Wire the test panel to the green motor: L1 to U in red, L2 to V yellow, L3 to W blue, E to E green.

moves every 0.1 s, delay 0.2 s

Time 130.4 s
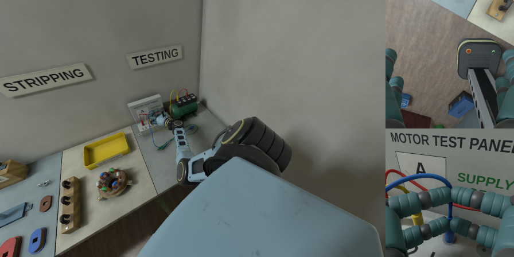C549 R432638405423508564564497577000t519496609i519507609m481507608r481493608e494613301 L364594227500600501555499584112t519566631i519434631m481434631r481566631e396549160 E443549

hold
hold
R500507502
R501502502
R501499502
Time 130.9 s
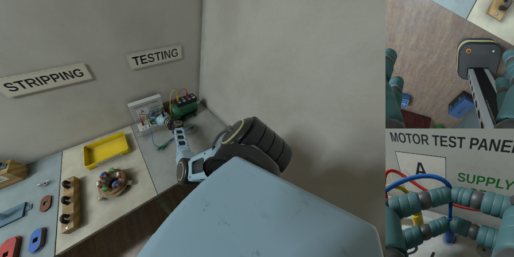C549 R432638405423508564564497577000t519496609i519507609m481507608r481493608e494614301 L365594227500600500555500584112t519566631i519434631m481434631r481566631e396549160 E443549

R501497501
hold
hold
hold
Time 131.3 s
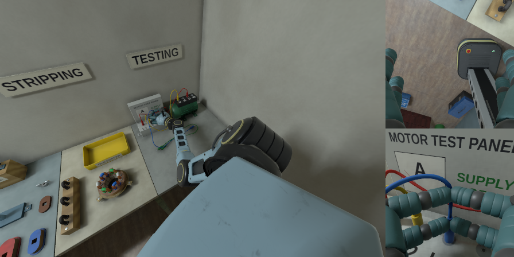C549 R433638404423510564564498577000t519496609i519507609m481507608r481493608e495614297 L365594226500600500555500584112t519566631i519434631m481434631r481566631e397549158 E443549

hold
Ri500487489
Rt500503496i500492493m500494494r500507494
Rt500493499i500503498m500504499r500497499
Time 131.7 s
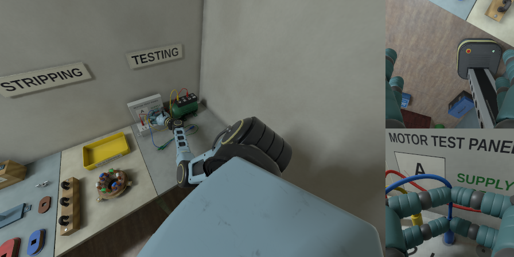C549 R433638403423509564564498577000t519496609i519507609m481507608r481493608e495614296 L365593226500600500555500584112t519566631i519434631m481434631r481566631e397549157 E443549

Rt500486500i500511500m500511501r500489501
Rt500486501i500513501m500513502r500488502
R501498500t500488501i500511501m500510502r500488502
Rt500492501i500505501m500505501r500494501
